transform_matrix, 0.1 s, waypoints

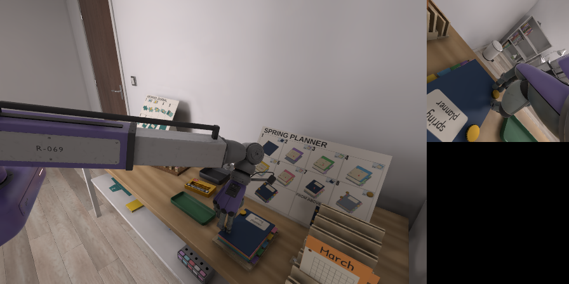R 613 -189 54, -7 7 -99, -88 -47 3, 23, tips 11 28 121, 24 65 123, 5 67 122, -7 29 66, -17 31 58. Base. Camera 345 -559 517, 46 80 -38, 87 -49 1
matrix: 0.468 -0.881 -0.072 0.613 -0.878 -0.473 0.074 -0.189 -0.099 0.029 -0.995 0.054; gripper: 0.023; thumb: 0.011 0.028 0.121; index: 0.024 0.065 0.123; middle: 0.005 0.067 0.122; ring: -0.007 0.029 0.066; little: -0.017 0.031 0.058
base: 0.000 0.000 0.000

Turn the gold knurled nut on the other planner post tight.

matrix: 0.674 -0.733 -0.090 0.613 -0.732 -0.680 0.053 -0.189 -0.100 0.030 -0.995 0.059; gripper: 0.032; thumb: 0.014 0.024 0.121; index: 0.024 0.070 0.123; middle: 0.006 0.071 0.122; ring: -0.008 0.030 0.074; little: -0.017 0.032 0.067
base: 0.000 0.001 0.000
